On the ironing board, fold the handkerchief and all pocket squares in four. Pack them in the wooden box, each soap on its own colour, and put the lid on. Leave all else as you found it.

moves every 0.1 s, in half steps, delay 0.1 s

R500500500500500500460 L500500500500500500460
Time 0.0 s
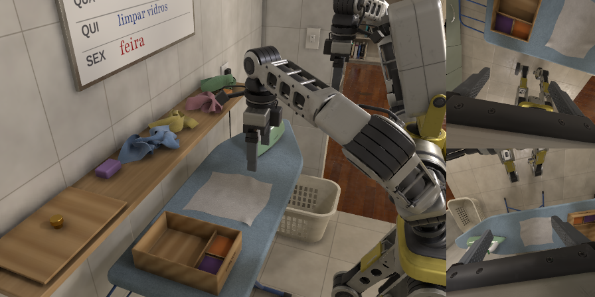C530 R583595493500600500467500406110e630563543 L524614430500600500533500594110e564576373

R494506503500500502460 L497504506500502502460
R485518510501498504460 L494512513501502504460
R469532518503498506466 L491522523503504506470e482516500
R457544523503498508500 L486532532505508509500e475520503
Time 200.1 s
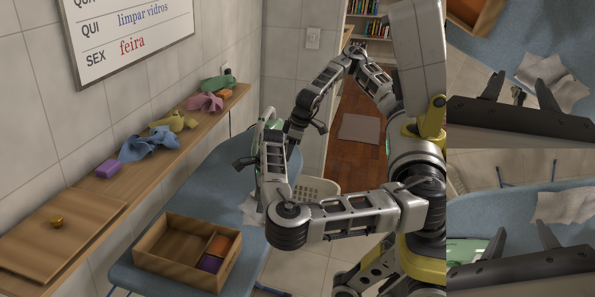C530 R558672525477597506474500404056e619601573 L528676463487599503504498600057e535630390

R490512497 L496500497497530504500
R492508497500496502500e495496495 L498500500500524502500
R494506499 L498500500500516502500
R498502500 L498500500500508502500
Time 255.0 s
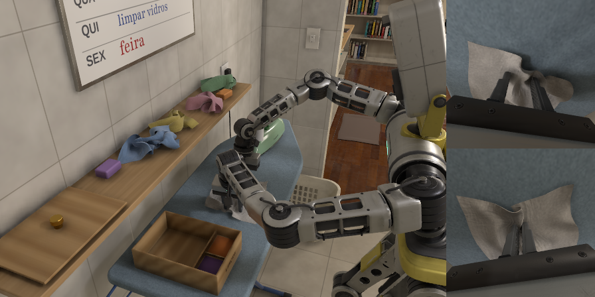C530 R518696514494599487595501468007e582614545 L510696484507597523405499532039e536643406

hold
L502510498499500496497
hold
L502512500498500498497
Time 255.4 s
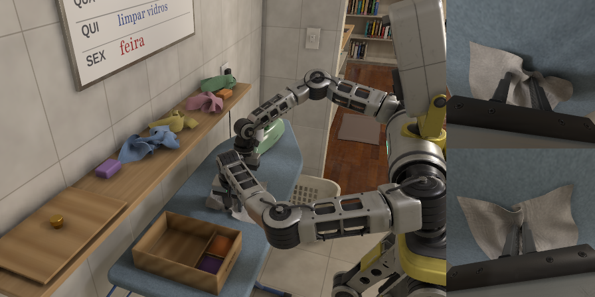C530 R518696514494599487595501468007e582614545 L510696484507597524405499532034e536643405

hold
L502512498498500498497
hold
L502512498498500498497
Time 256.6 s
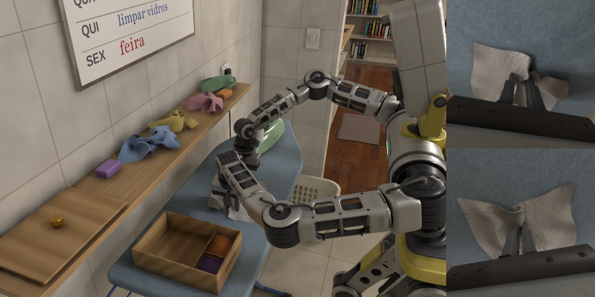C530 R518696514494599487595501468007e582614545 L510696484507597524405499532020e536643406

hold
L504512499498500498497
hold
L502512498499500496497
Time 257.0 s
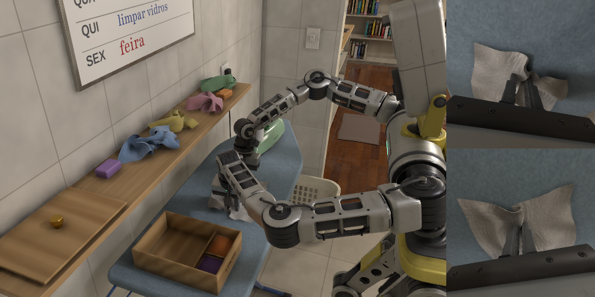C530 R518696514494599487595501468007e582614545 L510696484507597523405499532015e536643405

hold
L502510498498500498497
hold
L502512498498500498497
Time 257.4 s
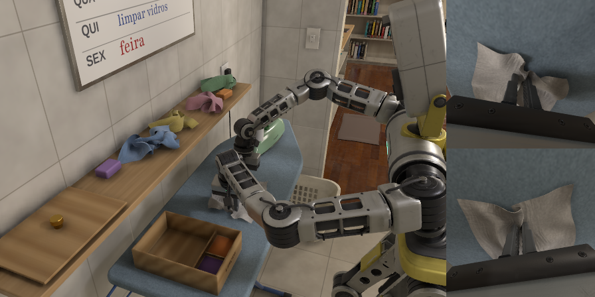C530 R518696514494599487595501468007e582614545 L510696484507597523405499532011e536643406

hold
L502512498498500498497
hold
hold
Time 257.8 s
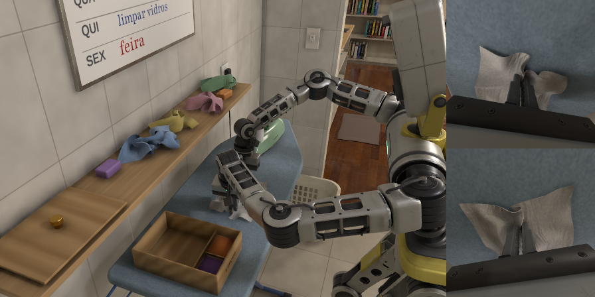C530 R518696514494599487595501468007e582614545 L510696484508597523405500532004e536643406

hold
hold
hold
hold
hold
hold
hold
hold
hold
hold
hold
hold
L500510500
hold
L500512500
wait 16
R502502500500500498497 L500504498500500498497
R504494501 L500496498
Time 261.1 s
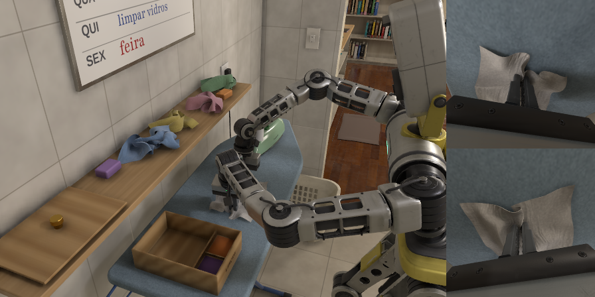C530 R518696514494599487595501468007e582614545 L510696484508597523405500532004e536643406

R506482501498502498500 L500482500500502500500
R508468499498502498500 L502468500
R510460499498502498500 L504460499
R512460500500502498497 L504460499500502500506
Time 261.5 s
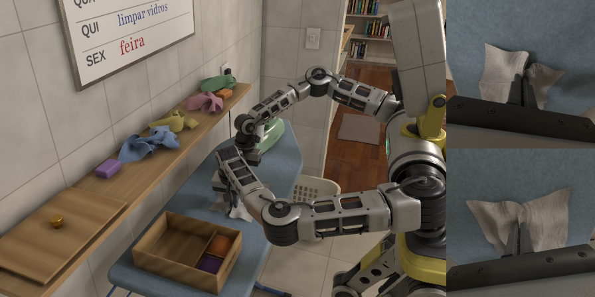C530 R519691513496599487594499467002e583611546 L511692484508597523406500533002e535642405

R512458500500502500500 L506460499
R514460500 L508460501500502500500
R516460500500502500506 L510460501
R516460500 L512460502
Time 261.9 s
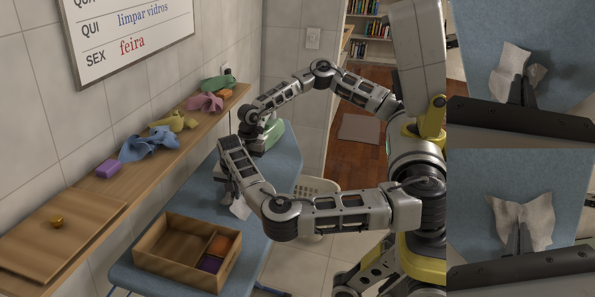C530 R522682514496599487594499466002e586605548 L512683484509597523406500534002e535638405

R518462500 L514462502500502500500
R522466501 L516464502
R522468501500502500500 L518466502500502500500
R524468501 L520468501
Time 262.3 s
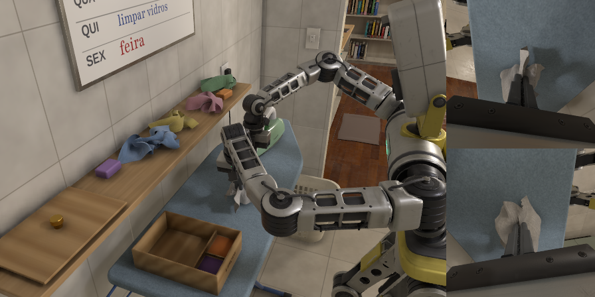C530 R526674513496599487594499465002e590600551 L516674484509597523406500535002e534634405

R528468502500504498500 L522470501500502500500
R530470502 L526472501500504500500
R530474502500502500500 L528474504
R530478502500502500500 L526478503500502498500
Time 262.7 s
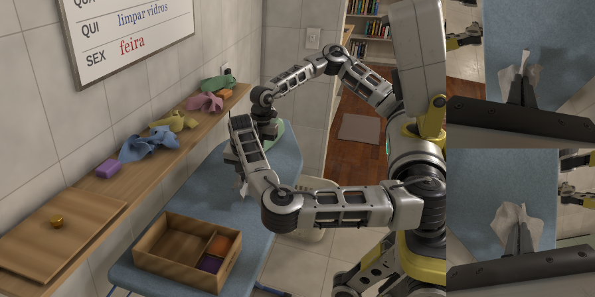C530 R532667514496599487593499463002e595595553 L521668484509597523407500537002e534631404

R524484503 L522484501
R516490502 L516490500500502500500
R508496501 L508494501
R502498500500502500500
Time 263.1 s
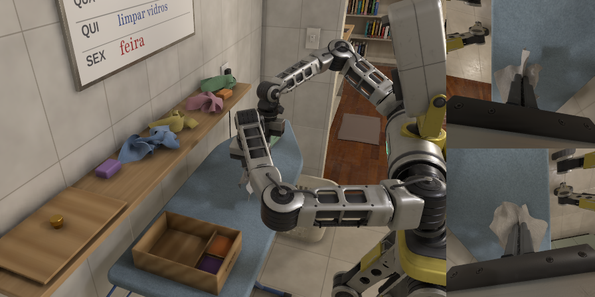C530 R537664514496599487593499462002e600592556 L525664485510597523408500539002e534630404

R500500500
hold
hold
hold
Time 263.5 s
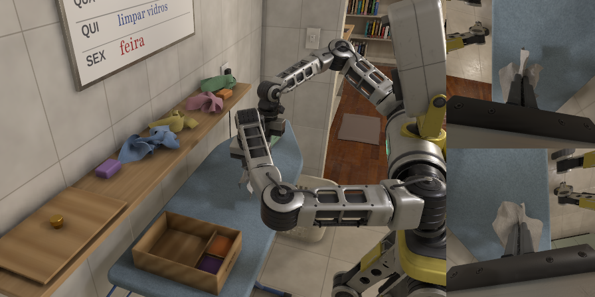C530 R537664514496599487592499461002e600592556 L525664485510597523408500539002e534629404

hold
hold
hold
hold
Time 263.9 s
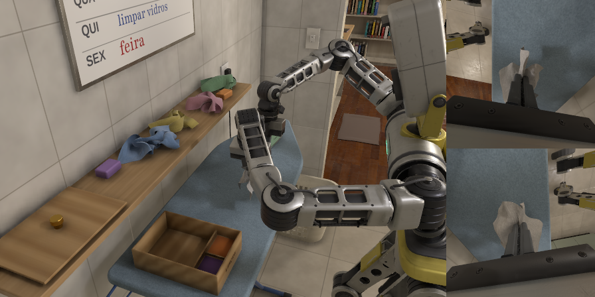C530 R537664514495599487592499461002e600592556 L525664485510597523408500539002e534629404

hold
hold
hold
hold
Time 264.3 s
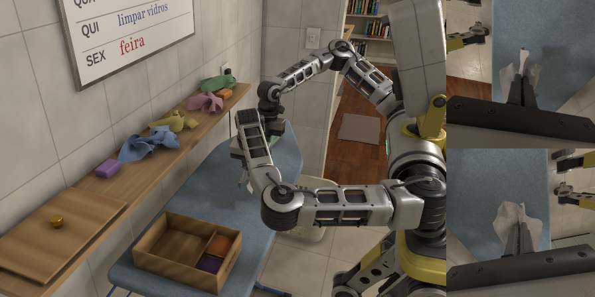C530 R537664514495599487592499461002e600592556 L525664485510597523408500539002e534629404

hold
hold
hold
hold
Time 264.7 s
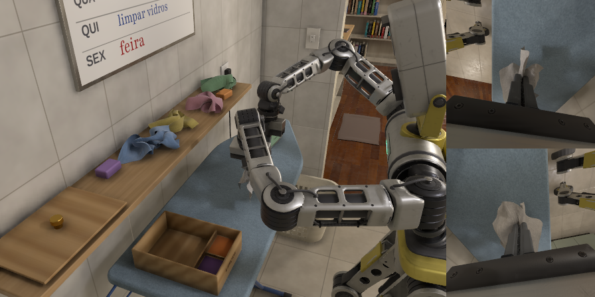C530 R537664514496599487592499461002e600592556 L525664485510597523408500539002e534629404

hold
R507498495500500498500 L505500493498500500500
R513498490498500498500 L512498487498500498500
R520498483499500496500 L519496480499500496500
R525498477497500494500 L524496473497500494500
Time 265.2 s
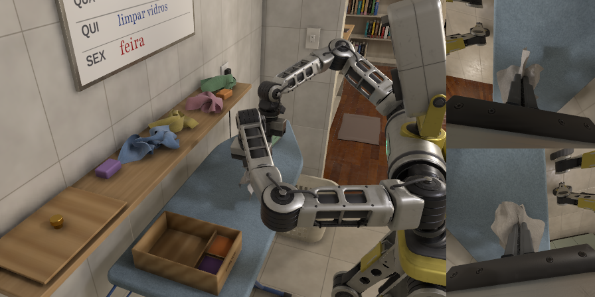C530 R538664513496599487592498461002e601591556 L526664484510597522408501539002e534629403

R532496474497500492500 L528498469495500491500
R536498474497500492500 L532498470495500491500
R537498477497500492500 L534498472495500491500
R537498479497500492500 L536498472495500489500
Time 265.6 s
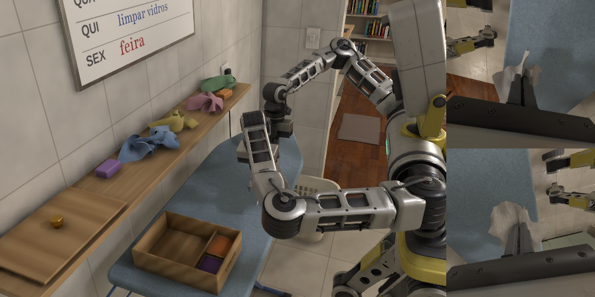C530 R544663508501599485592493461002e601590556 L531664478515597520408506538002e534630398

R539500481497500490500 L538498475495500489500
R541502481496500487500 L537500477495500489500
R545502484496500487500 L541502479494500487500
R546502484496500487500 L545502480494500487500
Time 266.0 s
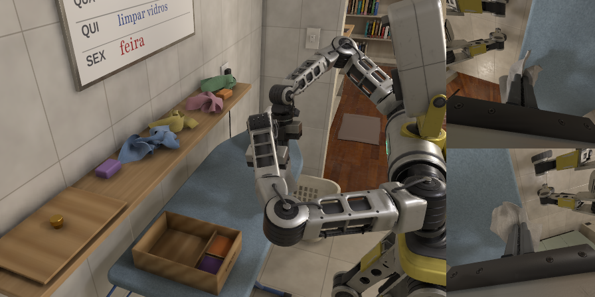C530 R553663502508598481591485462002e602589556 L541663472523596517409515538002e535631394

R549504482494500485500 L547504480494500487500
R547506482494500485500e504498503 L545504480494500487500
R544508486496500485500 L543506481494500487500
R540508487496500487500 L539508483494500487500
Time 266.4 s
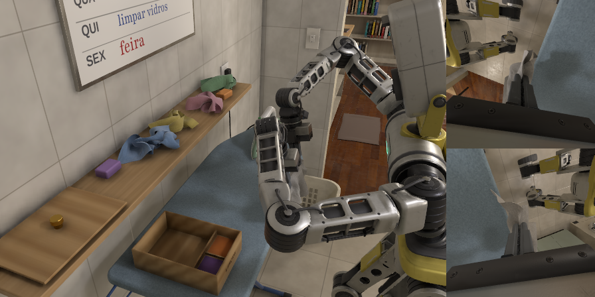C530 R563664498518596477589474463002e604589558 L550664468532594513411525537002e535633392

R536510489496500487500 L534510486496500487500
R529514492497498490500 L528514490495500489500
R523524493499498492500 L521522491
R519532494499500496500 L517532492497502496500
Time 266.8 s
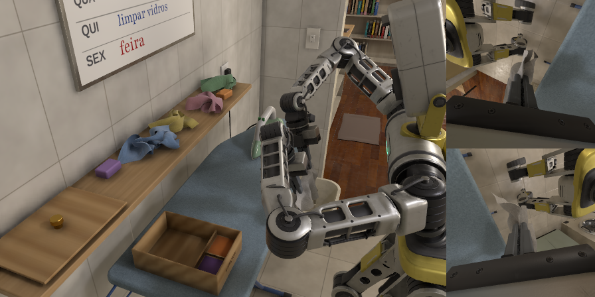C530 R571666495526593474587466464002e604591558 L558666465540591510413534536002e536636390

R515538496499500496500 L513538494
R510540497 L511540495498500498500
R506534499 L505534495
R504526501 L503524496
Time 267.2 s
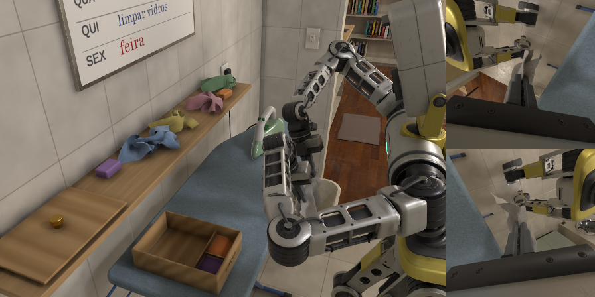C530 R574674494528592473586463464002e601594559 L561674464543590508414537536002e536640389

L500512500
R502506502 L500506500
hold
hold
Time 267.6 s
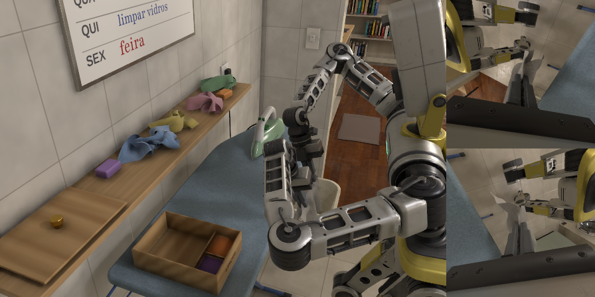C530 R574677494528592473586463464002e600595559 L562677463543590508414537536002e537641388

L498500500
hold
hold
hold
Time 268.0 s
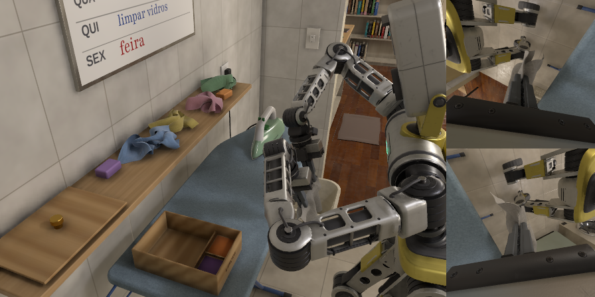C530 R574677494528592473586463464002e600595559 L562677463543590508414537536002e537641388

hold
hold
hold
hold
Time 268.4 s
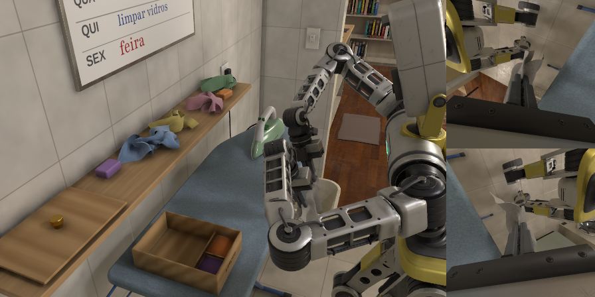C530 R574677494528592473586463464002e600595559 L562677463543590508414537536002e537641388

hold
hold
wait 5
R497506504 L496506501
R493512505 L492512503
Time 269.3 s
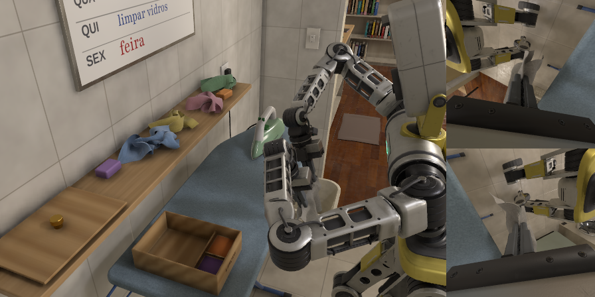C530 R574677494528592473586463464002e600595559 L562677463543590508414537536002e537641388

R489518507 L487518504
R487524508 L483522506
R483526510502500498500 L481526508
R481526510 L479526507500500500500
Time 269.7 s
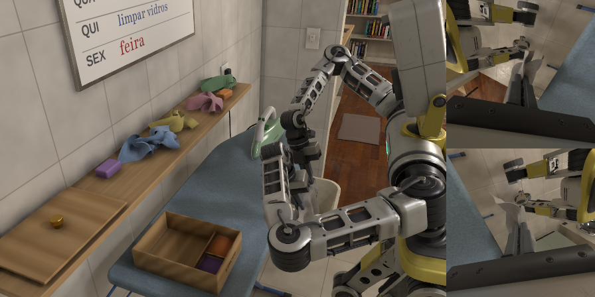C530 R572680494528592473586463464002e599597558 L560680464543590508414537536002e537643389

R476524511 L475522509
R476520511 L475520509
R474518513 L472518510
R472518514 L470516512
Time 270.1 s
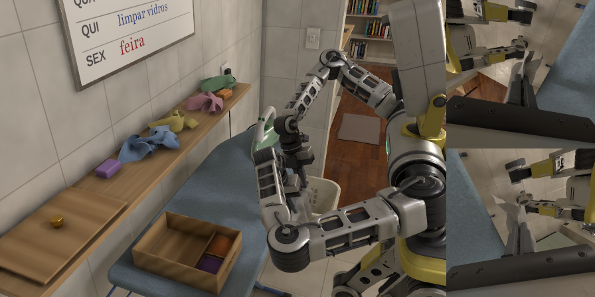C530 R568685496529592473585462464002e596601557 L555685466543590508415538536002e537645390

R470516514 L468516512
R470514514 L468514512
R470514514 L468512512
R468512516 L466512512
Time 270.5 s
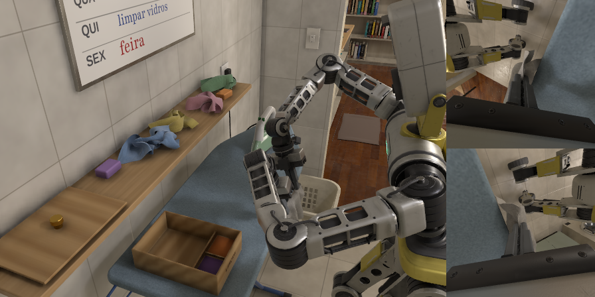C530 R562688499529592473585462464002e593604556 L549688469543590508415538536002e537646393

R468512516 L466512512
R470510514 L468510512
R470510514500500500500 L468510512
R468510516 L466508512
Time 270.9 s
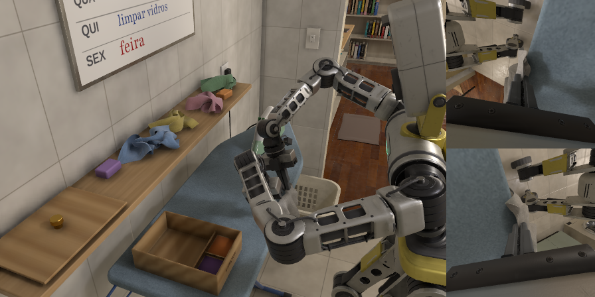C530 R555691502529592473585462464002e591607555 L542691472543590508415538536002e537646397

R468510516 L466508512
R470510514 L466508512
R472510514 L468508510
R474508513 L470508510
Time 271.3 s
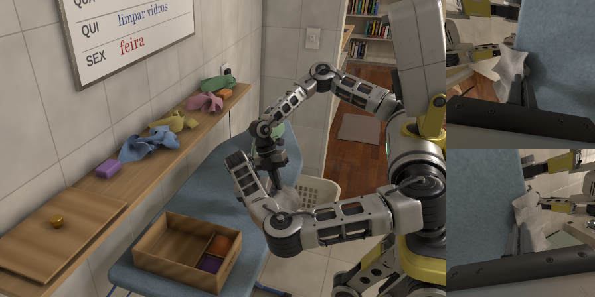C530 R549692504529592472585462464002e588610553 L536692474543590508415538536002e536646402

R478506511 L477508507
R485506510 L483506504
hold
R497502504 L494502499
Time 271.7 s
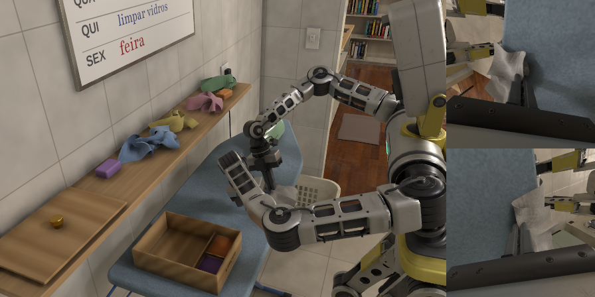C530 R544694506529592472585462464002e586613551 L532694476543590509415538536002e536645405

hold
hold
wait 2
R497500504 L492502501
R493500507502500502500 L488502502
